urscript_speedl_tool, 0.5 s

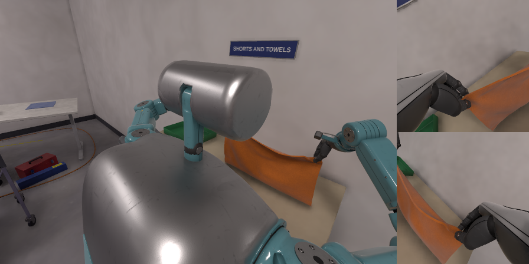R 451 369 563, -13 97 19, 49 -11 87, 0, tips 18 43 122, 19 59 125, 3 56 124. L 160 358 870, 21 97 -9, -75 11 -65, 0, tips 16 -42 123, 25 -54 125, 5 -51 124. Base. Camera 1438, 1 42 91, 100 -2 0

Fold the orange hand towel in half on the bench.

speedl(in_tool([0.013, -0.074, 0.042, 0.04, 0.00, 0.01]), a=5) # right
rq_move(255) # right
set_thumb([0.000, 0.000, 0.000]) # right
set_index([0.000, 0.000, 0.000]) # right
set_middle([0.000, 0.000, 0.000]) # right
speedl(in_tool([-0.004, 0.077, 0.039, -0.03, 0.00, 0.00]), a=5) # left
rq_move(255) # left
set_thumb([0.000, 0.000, 0.000]) # left
set_index([0.000, 0.000, 0.000]) # left
set_middle([0.000, 0.000, 0.000]) # left
set_base([0.000, 0.000, 0.000])
